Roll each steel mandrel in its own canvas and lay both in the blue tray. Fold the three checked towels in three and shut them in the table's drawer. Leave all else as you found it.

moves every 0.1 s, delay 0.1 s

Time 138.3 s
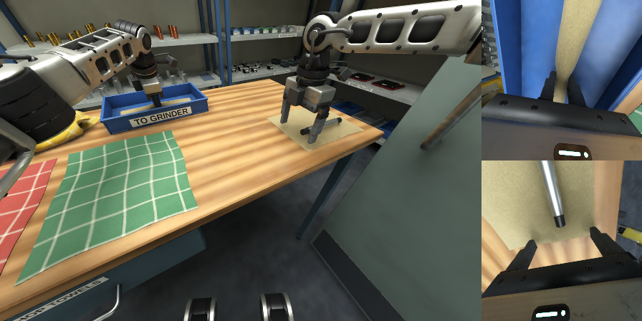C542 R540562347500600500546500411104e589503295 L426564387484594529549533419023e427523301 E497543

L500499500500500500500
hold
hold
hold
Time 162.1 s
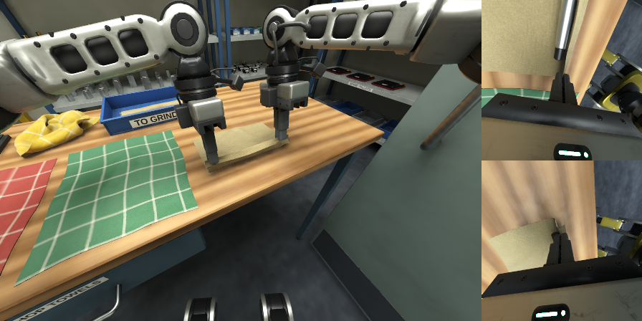C542 R526559335511597479544476413002e576503301 L485559313511597479544476413002e415519296 E497543

R497501505496500498500 L497501505496500498500
R497501506496500498500 L497501505496500498500
R497501505497500498500 L497501505497500498500
R498502504497500498500 L497502505497500498500
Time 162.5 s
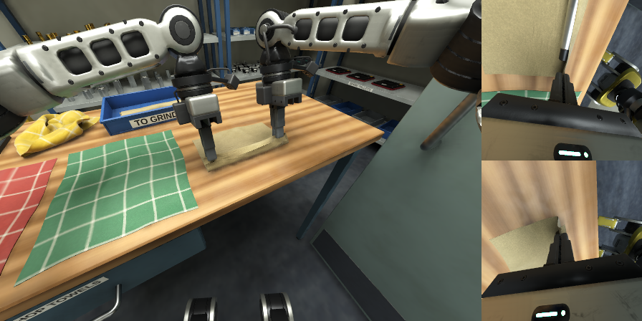C542 R525560337514595473543470415002e570505303 L484559316514595473543470415002e415521296 E497543

R498502504497500498500 L498502504497500498500
R498501504498500498500 L498501503497500499500
R499501503499500499500 L499501502
R500501501499500500500
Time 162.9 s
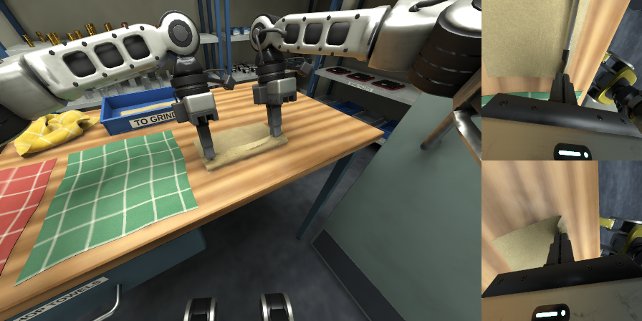C542 R524560339517594469542465416002e565507304 L483560318516594469542465416002e415522296 E497543

hold
hold
hold
hold
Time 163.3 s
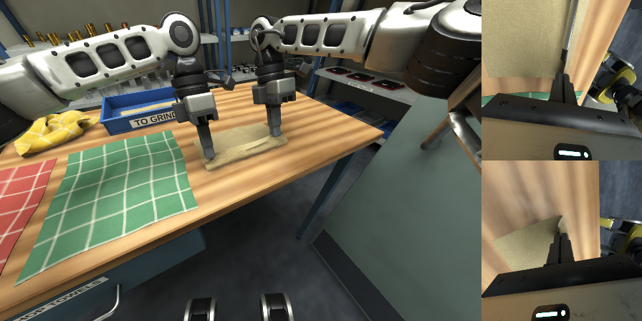C542 R524560339517593468542464417002e564507304 L483560318516594468542465416002e415522296 E497543

hold
hold
hold
R500501501 L499501502
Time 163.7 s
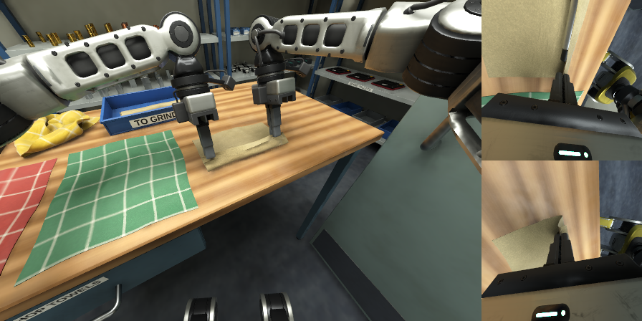C542 R524560339517593468542464416002e564507304 L483560318516594469542465416002e415522296 E497543

R499502503 L498502503
R498503504 L498504504
R497503505 L497505504
R497502505 L497505504
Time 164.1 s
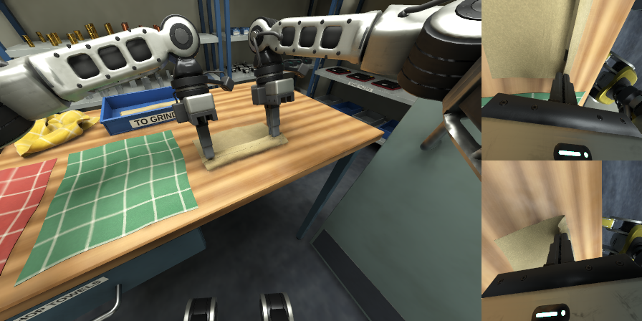C542 R523561340517593468542464417002e563508305 L482561319516594469542465416002e415523296 E497543

R498502504500500500507 L497504504499499499507
R498501503 L498502504
R498501503500500500507 L499500503500500500507
R498500503501500500500 L499500503501501501500
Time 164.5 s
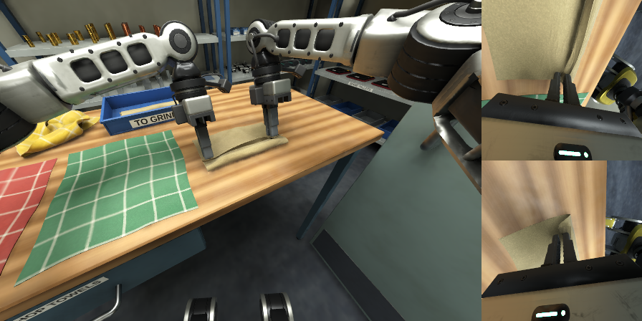C542 R522562342517593468542464417015e561509305 L481563321517593468543464417016e414524296 E497543

R499500503502500501500 L499500504502500501500
R498499504502500501500 L498499504503500501500
R498499504503500501500 L498499504503500502500
R498498504503500502500 L498499504503500502500
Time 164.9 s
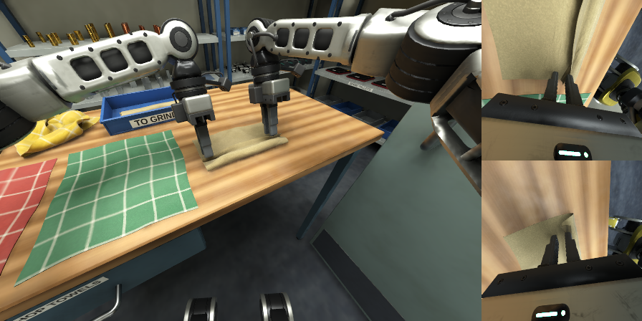C542 R521562344516594471542467416015e560509305 L480562322515594471543467416015e415523297 E497543

R499497503503500502500 L498498503503500502500
R499496503505500502500 L498495502505500502500
R498494502506500503500 L499492502506500503500
R499492502507500504500 L500489502507500503500e500486498
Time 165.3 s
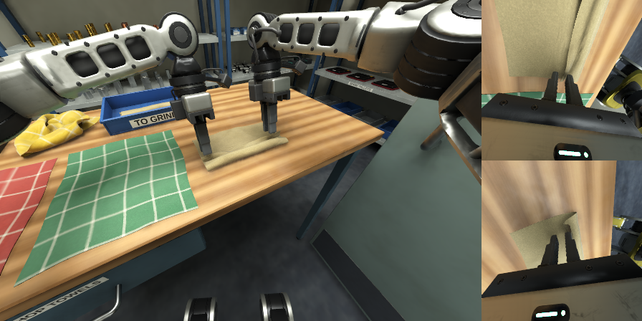C542 R521560345513596477543474414015e562508305 L480561324512596477544474414015e415522296 E497543

R499491502507500504500 L499489502507500504500
R499492501506500503500 L499490501506500504500
R499493501505500503500 L499493501505500503500
R501496502504500502500 L500497501504501502500
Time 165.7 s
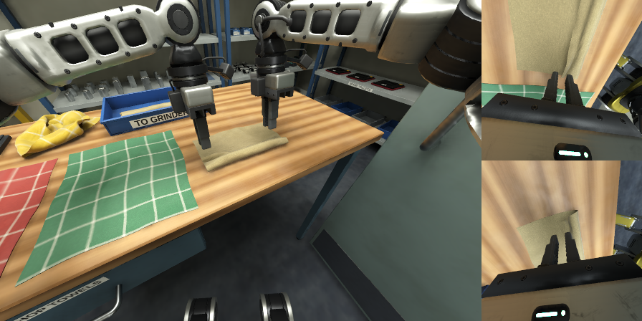C542 R520557346508599486544484412015e567505303 L479557324507599486545484412015e415517296 E497543

R502497502503500502500 L501499501503503501500
R503498503502500501500 L504500501502505501500
R505498504502500501500 L506500501502507500503
R508498504502500501500 L507501502503509500500
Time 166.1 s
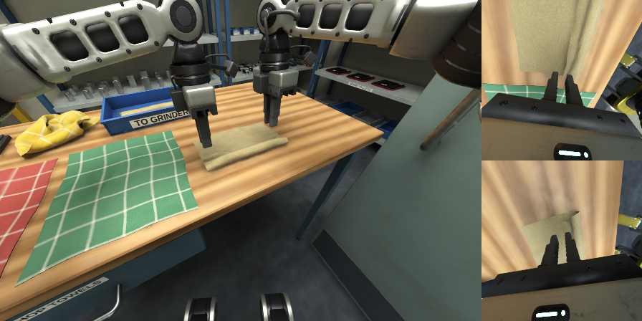C542 R521556347505599490545489411015e570503302 L480556325505599490540489409017e416515296 E497543

R509498505502500501503 L509501502503511500500
R510499506502500501500 L511500501502513500500
R511499506502500501500 L511500501502514500505
R512499506501500501500 L512501502502516500500
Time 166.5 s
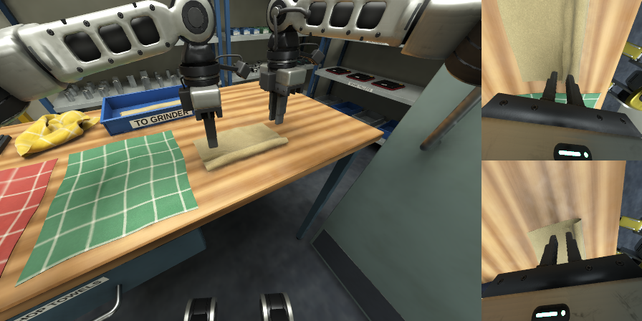C542 R526555349503600494545493411018e574503301 L485557326503600493521493402023e420516297 E497543

R513499507501500501500e507499497 L513501502502517500503
R514499508502500501500e507498497 L514500502502517500500
R515498508 L515500502502518500503
R515498508501500501500 L515500502502519500500
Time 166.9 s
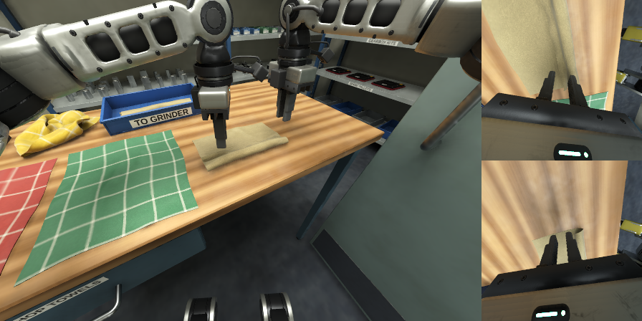C542 R531554352502600496545495411018e576503300 L490556326502600495499495400030e424516299 E497543

R515499508501500501503 L515501501502519500500
R514499507502500500500 L515501501501518500500e513497502
R515499507 L515501502501518500505
R514499507501500501500 L514500502501518500500
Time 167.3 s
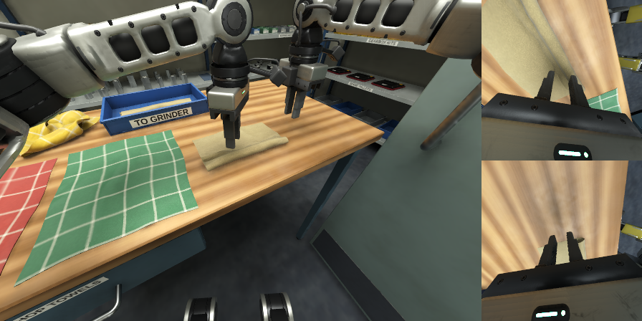C542 R537554355501600498545497411021e580503299 L497557327501600497471497404035e431515300 E497543

R513500507 L513500502501517500500
R513500507501500500500 L513500502501515500500
R512500506501500500500 L512501501501515500504
R511500506 L511501501501514500500
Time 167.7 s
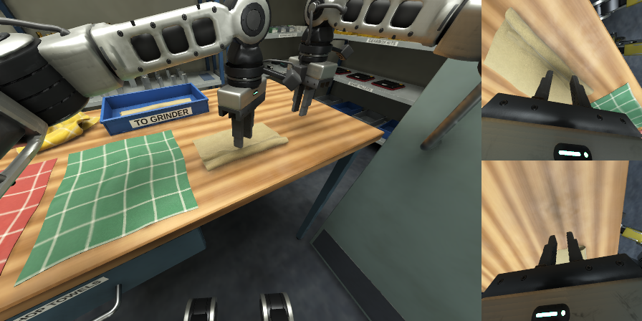C542 R543554358501600499545499411021e582504299 L502557328500600498448499414039e437515301 E497543

R509499505 L510500501501512500500
R508499504 L508500501501510500500
R507500503501500500500 L506500501500508500500
R504500502 L504500501500505500500
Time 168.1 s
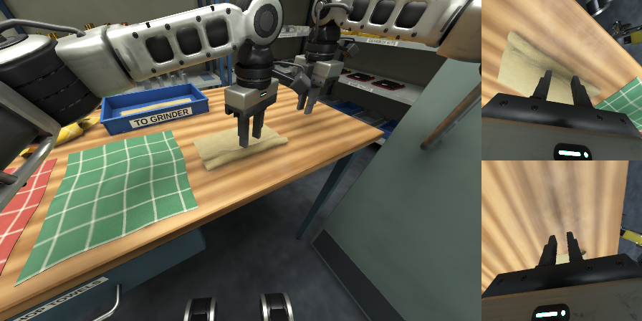C542 R547553360500600500545500411021e583505298 L507557328500600500433499426038e441516302 E497543

R502500502 L503500500500503500500
R501500501
hold
hold
hold
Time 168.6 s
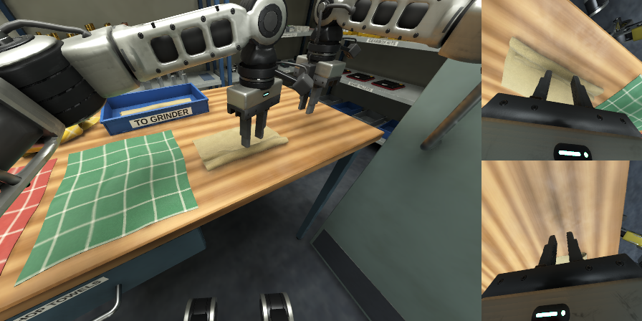C542 R548553361500600500545500411021e583505298 L507557328500600500431499428038e442516302 E497543

L501501500
L501501499500499500500
L502502498500498500500
L502502497500498500500
L502503497500498500500
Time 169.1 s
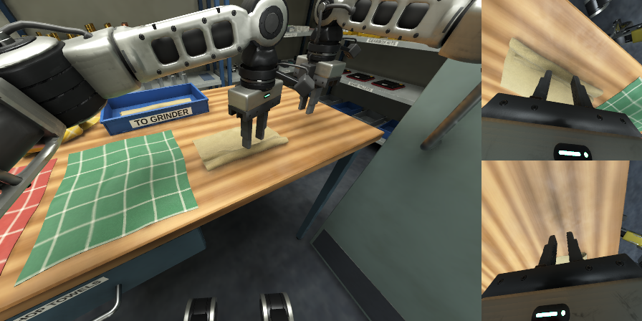C542 R548553361500600500545500411021e583505298 L508558328500600500432499426038e442516302 E497543

L502503498
L502504498
L501504498
L500505499
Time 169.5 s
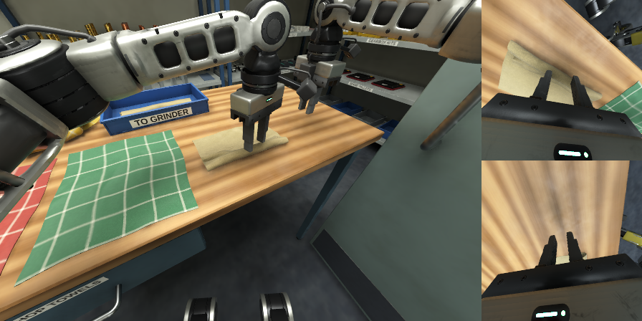C542 R548553361500600500545500411021e583505298 L509559327500600500433499425038e443517302 E497543

L500505499
L501504499
L500503500
L500502500
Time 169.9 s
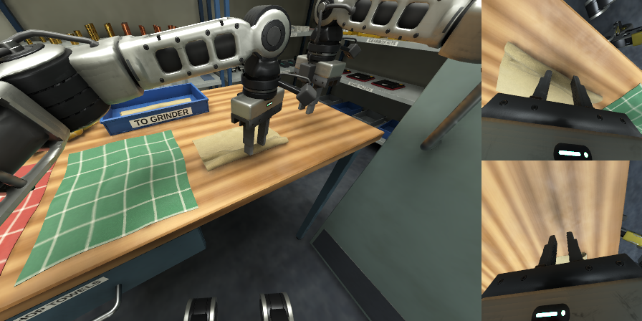C542 R548553361500600500545500411021e583505298 L509561326500600500433499425038e442518302 E497543

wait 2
L500501500
L500502500
L500504500
hold
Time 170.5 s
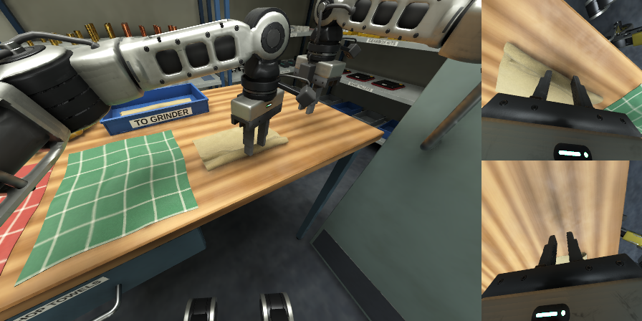C542 R548553361500600500545500411021e583505298 L509561326500600500433500425038e442518302 E497543

L500504500
hold
L499505502
L497505504
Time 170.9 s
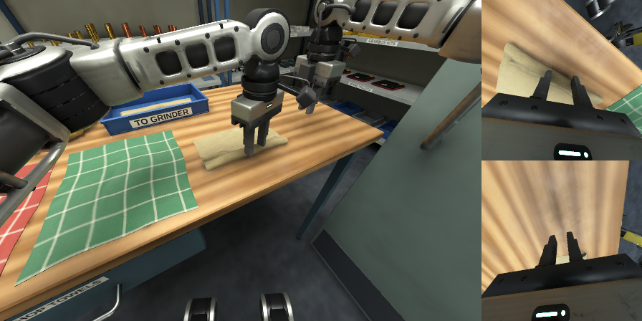C542 R548553361500600500545500411021e583505299 L509561326500600500433500425038e442518302 E497543

L496504506
L496504507
L496505507
L496504506
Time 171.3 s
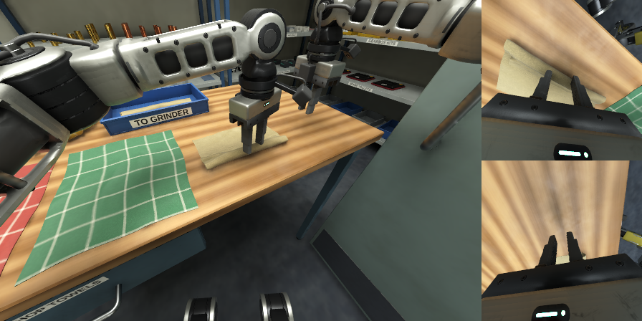C542 R548553361500600500545500411021e583505298 L508562329500600500434500425038e442519302 E497543

L496505507
L495505508
L495505507
L496505507
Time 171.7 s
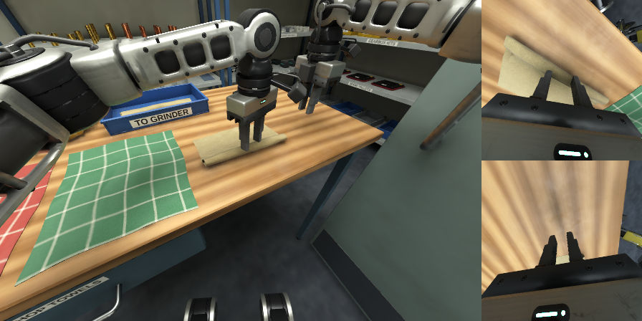C542 R548553361500600500545500411021e583505299 L507561331501600500433501425038e441519302 E497543

L496505507
L496505507
L496504508
L496504507
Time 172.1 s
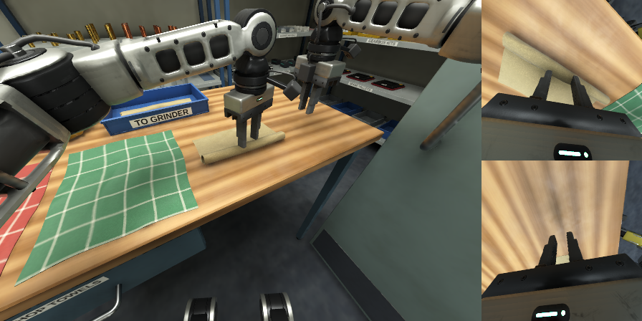C542 R548553361500600500545500411021e583505299 L505561334500600499434499425038e442519302 E497543

L496504507
L496505508
L496505508
L496505507
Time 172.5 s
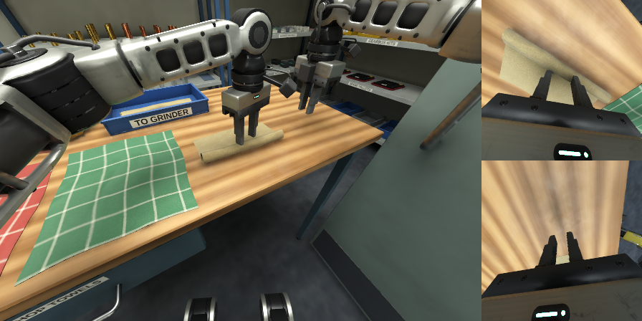C542 R548553361500600500545500411021e583505299 L503561337500600499434499425038e442519302 E497543

L496504507
L496504508
L497504507
L498505504
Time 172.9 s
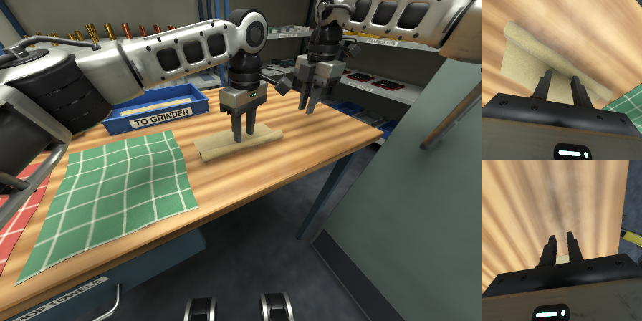C542 R548553361500600500545500411021e583505299 L502561340500600499434499425039e442519302 E497543

hold
hold
L500504501
L500503501
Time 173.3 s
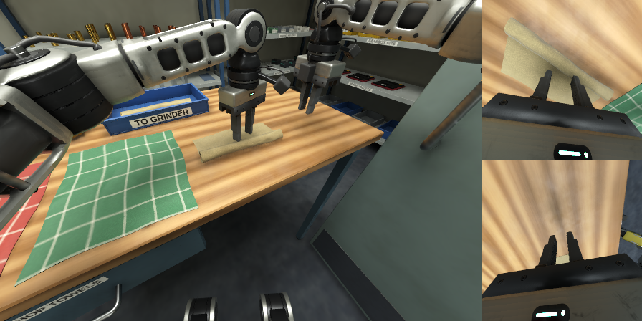C542 R548553361500600500545500411021e583505299 L502561340500600499433499425038e442519302 E497543

L500502501
L500501500
L500500500
L500499500
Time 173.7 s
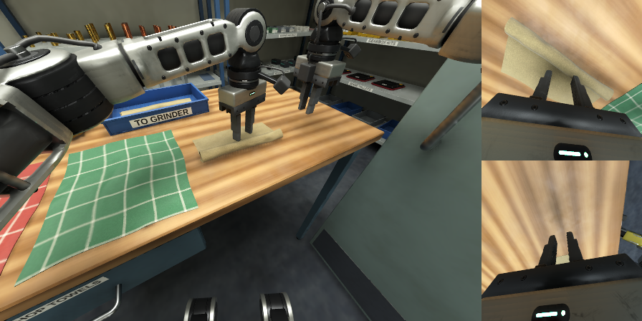C542 R548553361500600500545500411021e583505298 L502561340500600499433499425038e442519302 E497543

L500497501
L500494500
L500492500
L500493500
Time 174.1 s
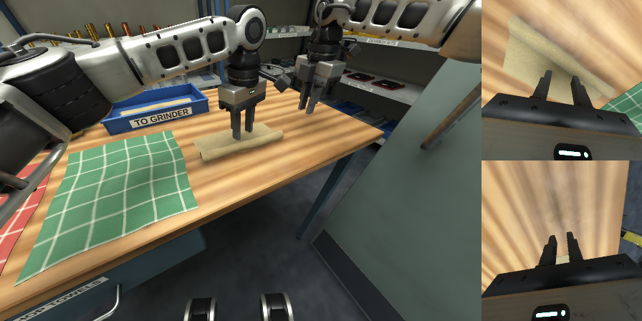C542 R548553361500600500545500411021e583505298 L502560340500600499433499425038e442518302 E497543

hold
L500499500
hold
hold
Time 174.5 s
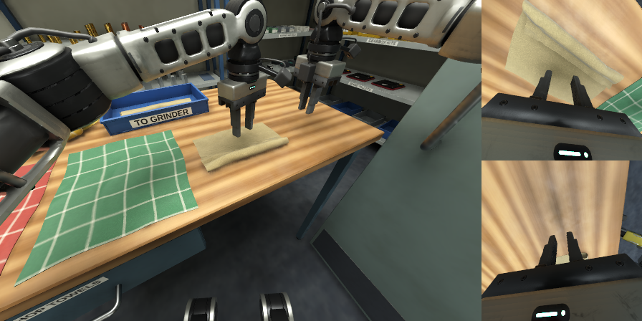C542 R548553361500600500545500411021e583505298 L502558340500600500433499425038e443517302 E497543

hold
hold
hold
hold
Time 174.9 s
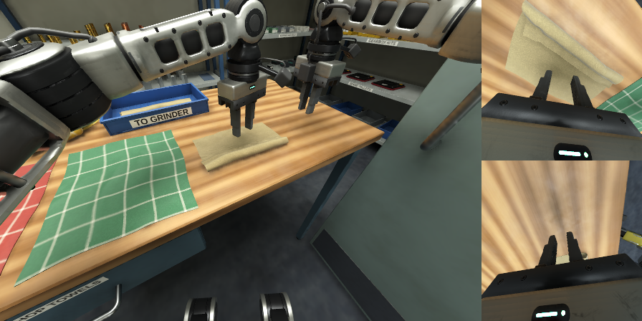C542 R548553361500600500545500411021e583505298 L502558340500600500433499425038e443517302 E497543

hold
hold
L500500499
L502500495
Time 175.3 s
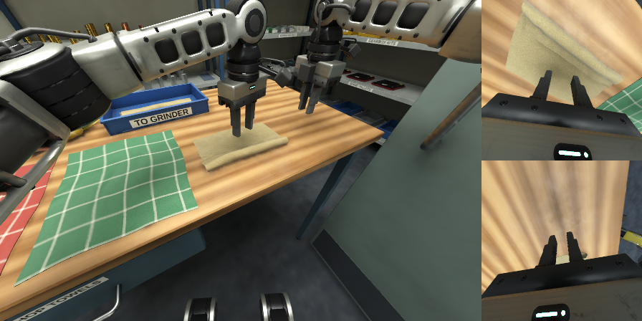C542 R548553361500600500545500411021e583505298 L502558340500600500433499425038e443517302 E497543

L504500489
L507501482
L510501477
L512500474
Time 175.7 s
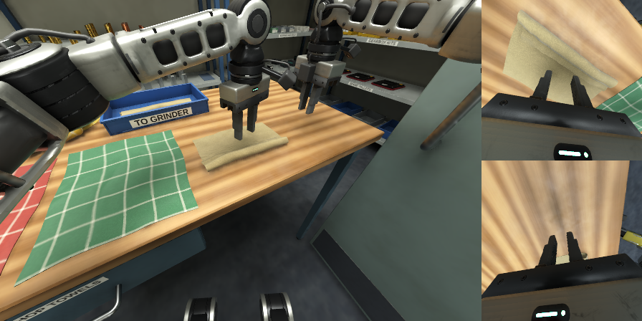C542 R548553361500600500545500411021e583505298 L503558336500600500433500425038e442518302 E497543

L512500474e499497499
L510501478500500500500
L507501483
L505503489
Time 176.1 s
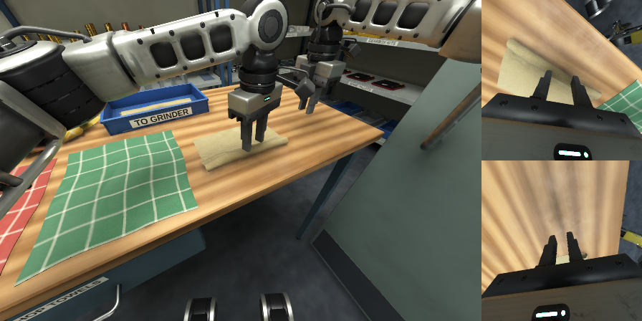C542 R548553361500600500545500411021e583505298 L508558325500600500434500425038e442517302 E497543

L503506494
L502509497
L501511498
L501510498
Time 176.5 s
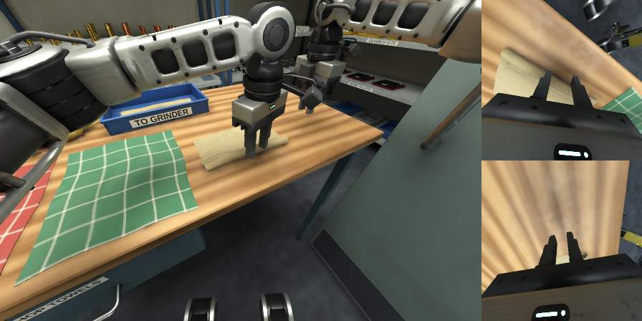C542 R548553361500600500545500411021e583505298 L510561322500600500434500425038e442519302 E497543

L501507499
L499502502
L498499504
L497497505
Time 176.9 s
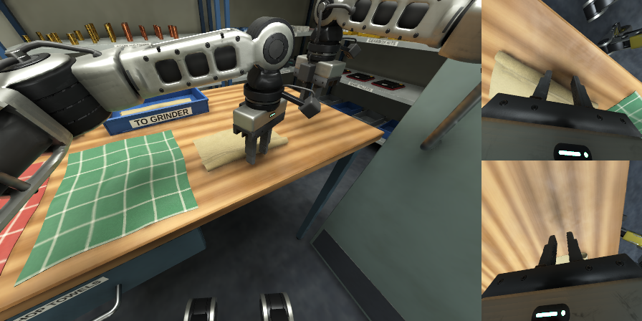C542 R548553361500600500545500411021e583505298 L510564322500600500433500425038e441520302 E497543

L498497505
L498497505
L498498505
L497499505
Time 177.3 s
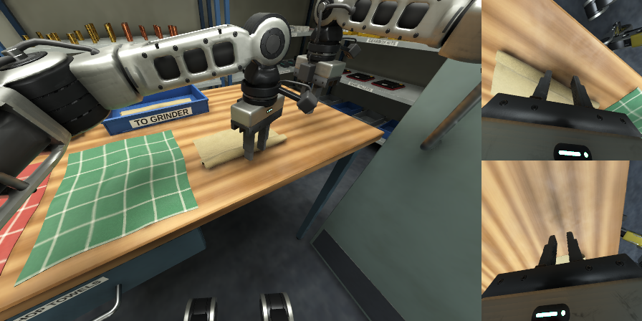C542 R548553361500600500545500411021e583505298 L509562324500600500434500425038e441520302 E497543

L497499505
L497500505
L497500506
L497501506
